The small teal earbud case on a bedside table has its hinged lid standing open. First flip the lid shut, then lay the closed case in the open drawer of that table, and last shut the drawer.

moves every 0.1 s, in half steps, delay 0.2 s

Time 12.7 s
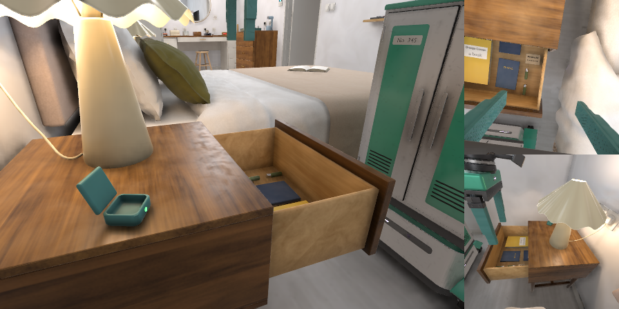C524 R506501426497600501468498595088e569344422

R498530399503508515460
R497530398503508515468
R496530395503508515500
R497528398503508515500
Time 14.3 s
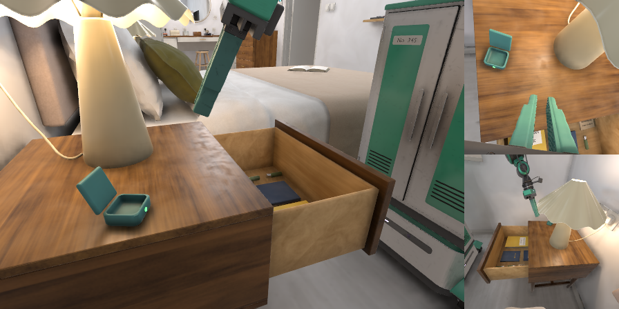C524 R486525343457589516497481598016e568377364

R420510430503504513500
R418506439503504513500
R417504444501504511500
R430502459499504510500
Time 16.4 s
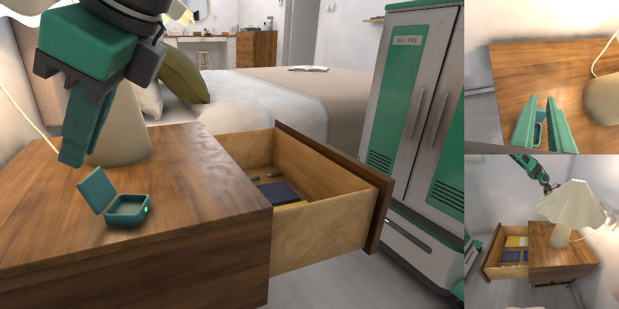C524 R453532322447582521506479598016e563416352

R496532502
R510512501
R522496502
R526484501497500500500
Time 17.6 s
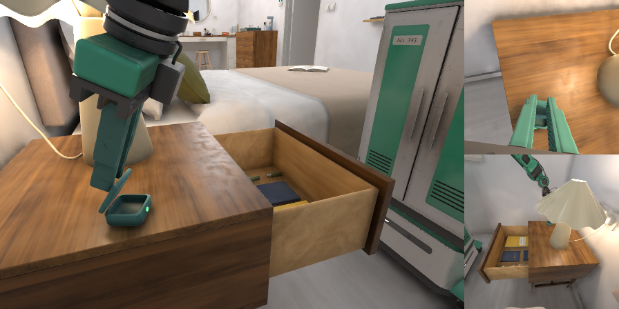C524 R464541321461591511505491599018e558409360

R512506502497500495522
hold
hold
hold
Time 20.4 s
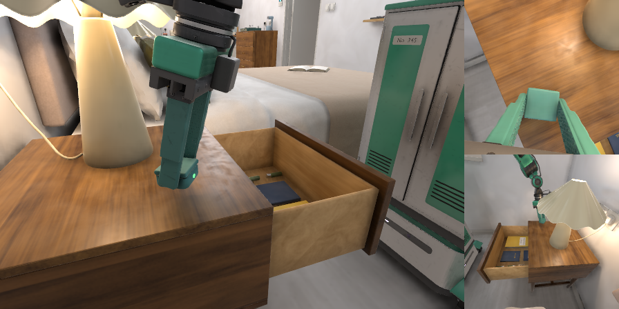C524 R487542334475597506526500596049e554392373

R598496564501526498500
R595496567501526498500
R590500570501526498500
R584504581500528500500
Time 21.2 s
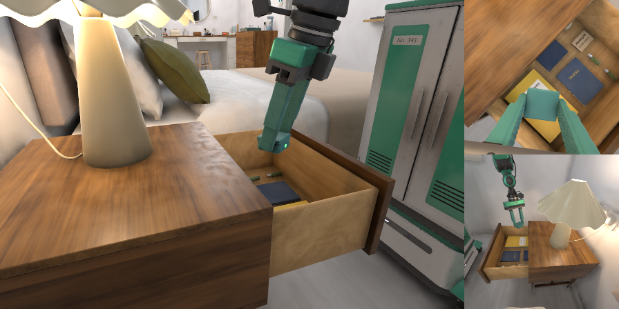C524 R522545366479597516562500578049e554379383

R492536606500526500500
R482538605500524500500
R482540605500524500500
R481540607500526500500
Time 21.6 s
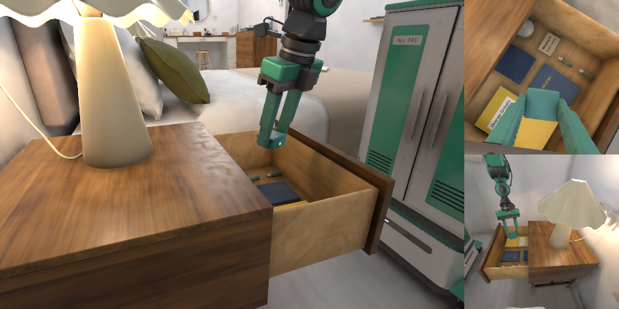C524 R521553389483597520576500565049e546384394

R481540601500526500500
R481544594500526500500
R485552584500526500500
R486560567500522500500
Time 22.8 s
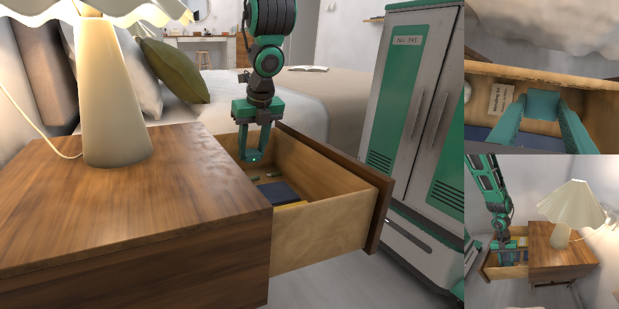C524 R514578424492597525594500533049e533407415

hold
R498498499
R500496497
hold
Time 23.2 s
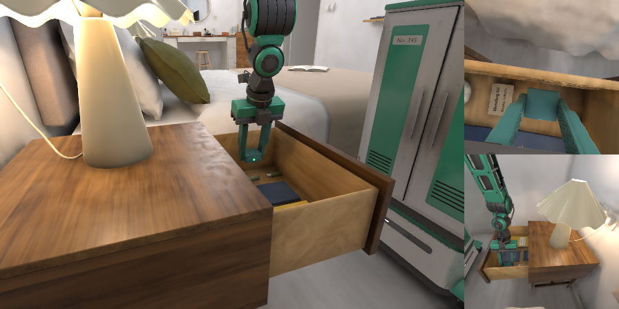C524 R514578423492597525594500533049e533407414

hold
hold
R499514504
R498532509
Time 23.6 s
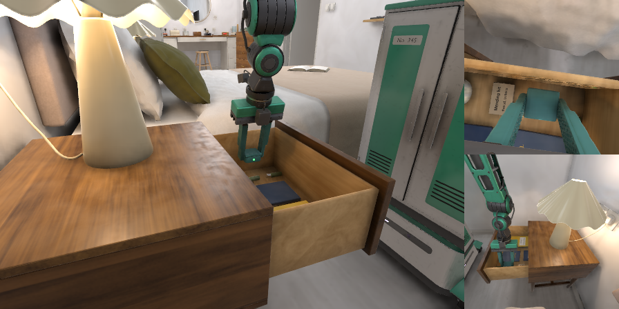C524 R514578423492597525594500533049e533407414

R499544510
R501544506
R500538503
R502530501499500502500
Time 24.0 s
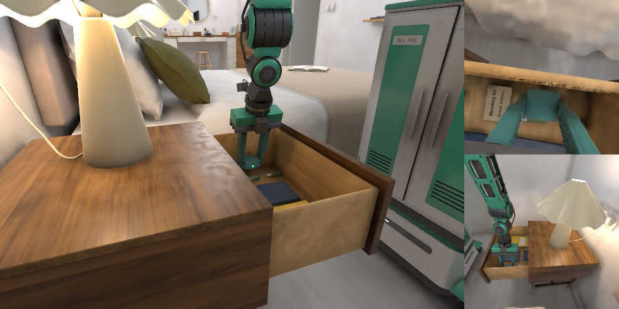C524 R513586425492597525594499533049e532415415

R503520500
R500516500
R500508500
hold
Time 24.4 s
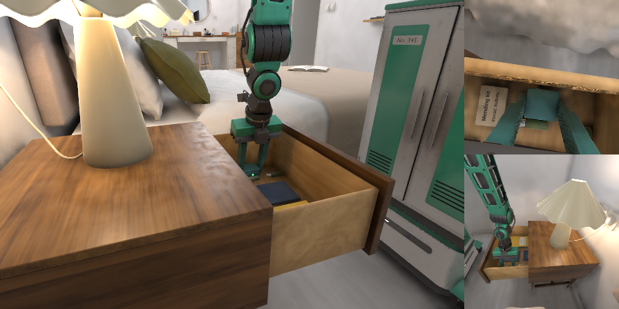C524 R513592425492597524594500533049e531421415

hold
R503502500500500500512
hold
hold
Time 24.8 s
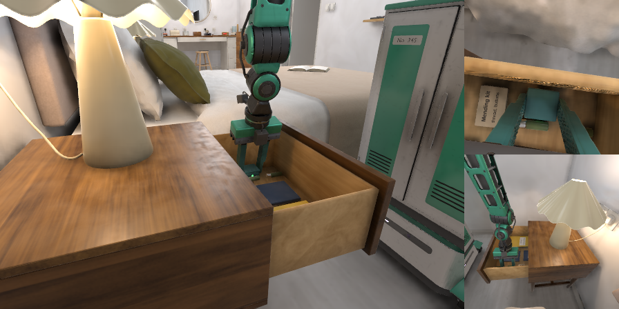C524 R513592425492597524594500533049e531421415

hold
R502488501
R502468501
R501442498
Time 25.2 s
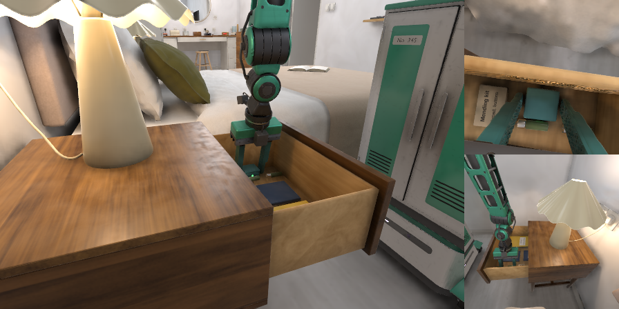C524 R514592425492597524594500533061e531421415

R503422497
R506416492500494500500
R512420486498482499500
R516426477498472496500
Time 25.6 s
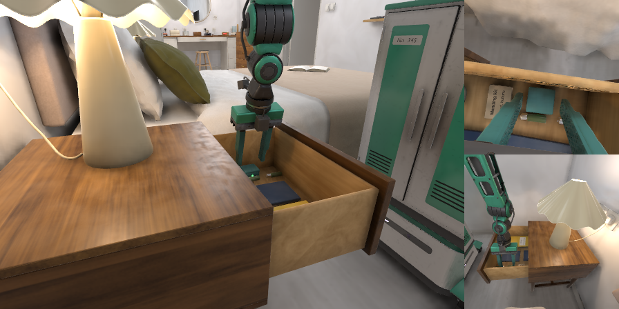C524 R514578424491597524594500535061e533407415

R519426471499466494500
R521424468498466496500e520446488
R523428470498466496500
R522436474498470496500
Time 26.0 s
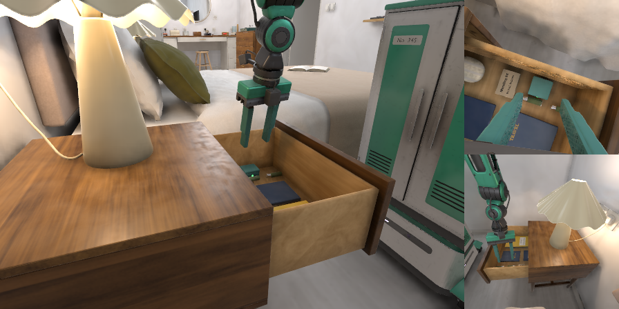C524 R518562418488597520583498555061e538391413

R515454479500478497500
R509470489500488497500
hold
hold
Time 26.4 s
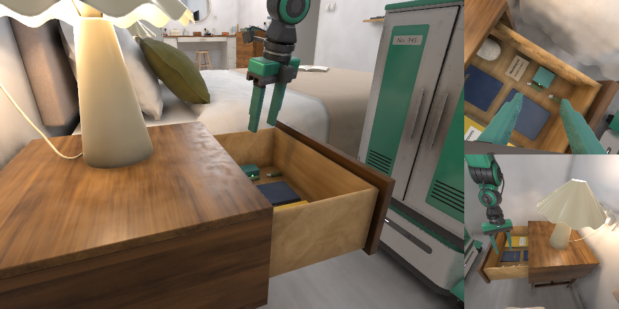C524 R521552414487598518573497569061e543380411

R501500498500500500500
hold
R511498499500494500460
R528496497498486499460
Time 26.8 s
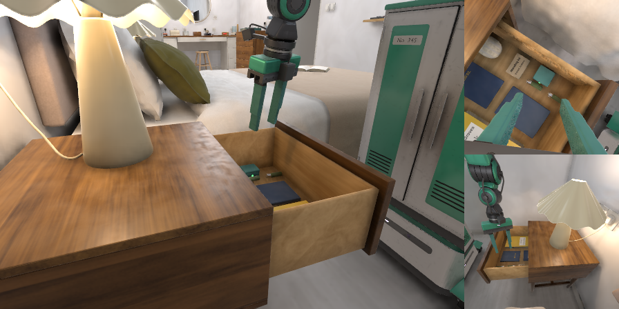C524 R521552413487598518572497569061e543380411

R548494493498476499460
R561492489498468496460
R568492487498462496500
R574492486498460496500
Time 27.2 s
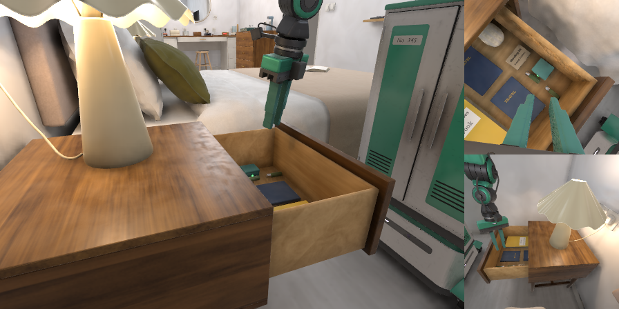C524 R530551412486598515560496580021e544378410

R574492486498462496500
R574492486497462495500
R571492487497462495500
R573492488498462496500
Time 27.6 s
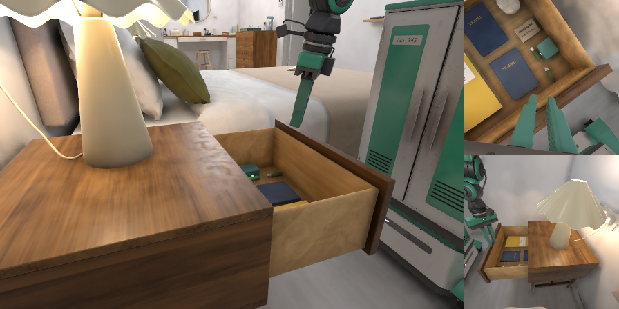C524 R545549409486599509535496594016e546377408

R568496487498462496500
R554502488498462496500
R542514488498462496500
R534530487498464496500
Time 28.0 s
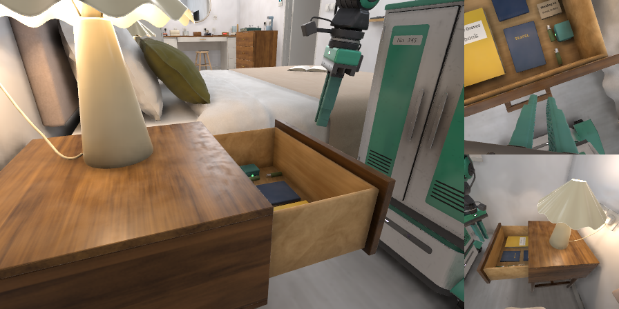C524 R558549406487599504507497600016e545378405

R523546485497466495500e467568511
R511556483497462495500e463576519
R499554486498466496500e470568517
R490540487500474497500e480550512
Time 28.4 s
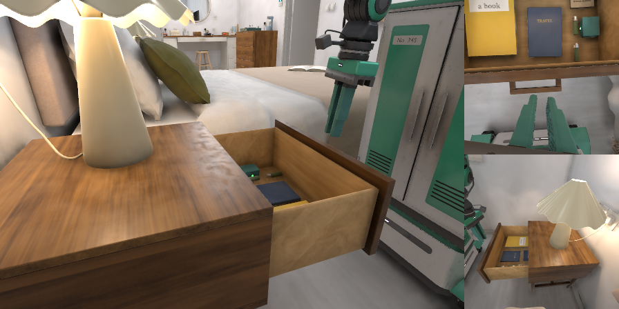C524 R563558403490600499479499598016e540389407

R482522487498484499500e488528508
R475508487e495512503
R469502487e497504503
R466498487
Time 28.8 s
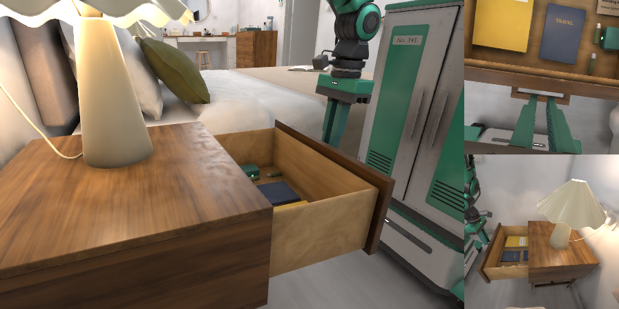C524 R559564400492600497467500594016e538394408

R449498483499500504500
R419498472495500512500
R405498467496500515500
R399498465496500515500
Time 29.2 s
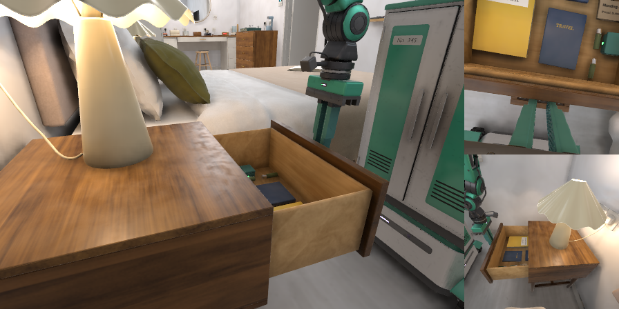C524 R551564397491600497467500594016e538393409

R395498464494500516500
R397496464494500516500
R397496464494500516500
R397494464494500516500
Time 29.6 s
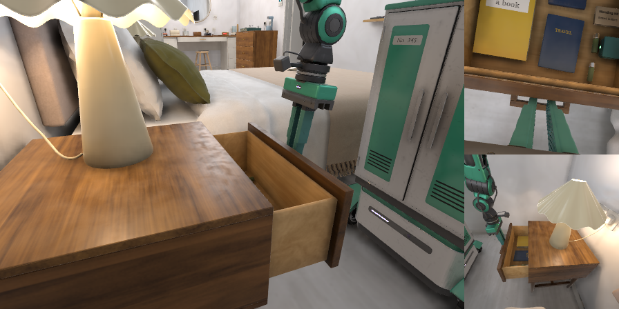C524 R532565390484599494467500594016e539392408

R397494464494500516500
R399494465494500516500e488532498
R412494471496500515500e490532499
R431492476497500513500
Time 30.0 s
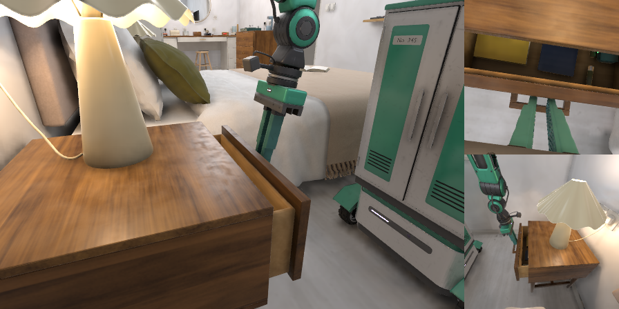C524 R513565383477597491467500594016e538394408

R444492482
R455492486
R458492485
R463492488
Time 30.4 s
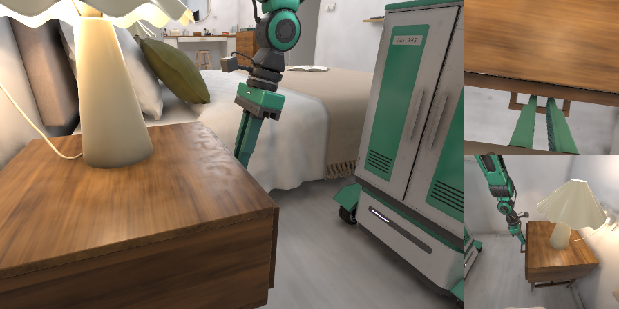C524 R502565380474596491467500594016e538396407

R469492490
R480492493
hold
hold
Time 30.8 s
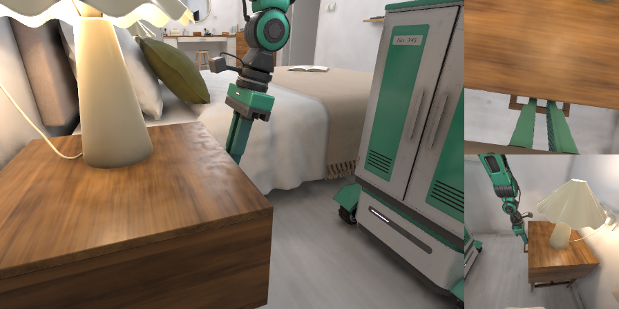C524 R499565379474596491467500594016e538396407

R500490500
R519486508496500507540
R547472519498500506540
R568460525500500503540
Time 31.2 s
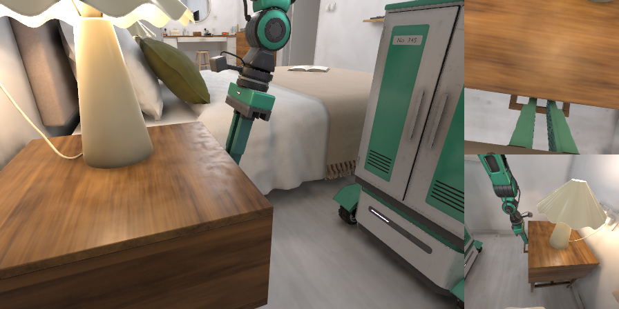C524 R500564379472596490467500594016e538395407

R569442524500500503540
R563434521500500500514
R547444516
R532460511
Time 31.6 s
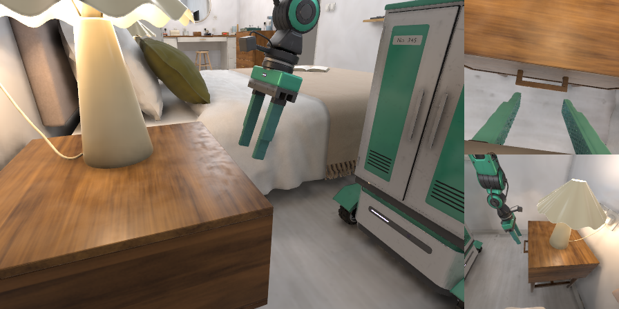C524 R514553384471595490467500594070e542383409

R515482507
hold
hold
hold
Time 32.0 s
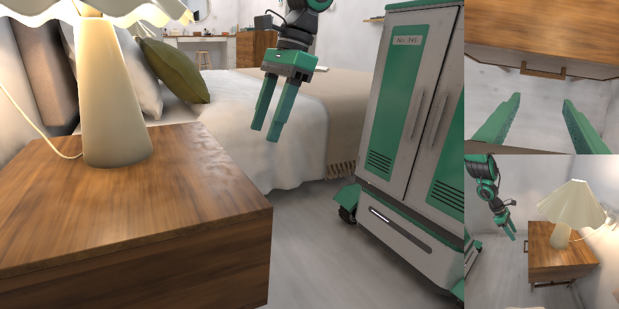C524 R518548385471595490467500594070e545378410

hold
hold
hold
hold
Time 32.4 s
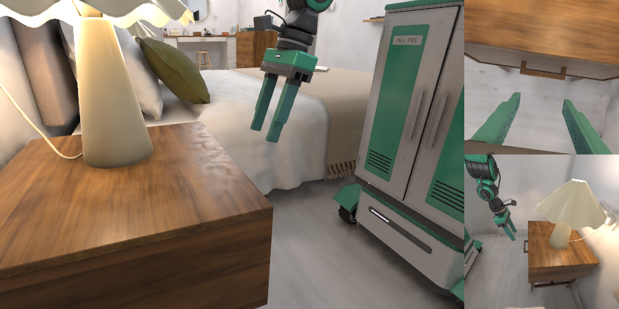C524 R518548385471595490467500594070e545378410

hold
hold
hold
hold
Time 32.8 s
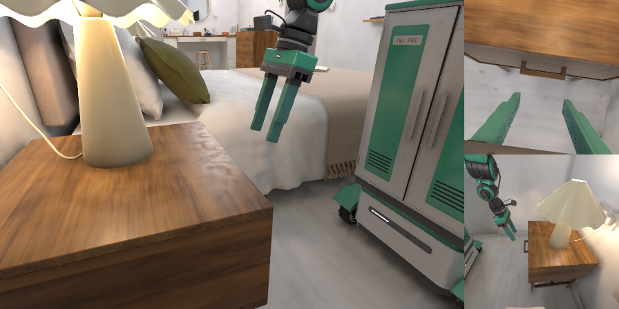C524 R518548385471595490467500594070e545378410

done
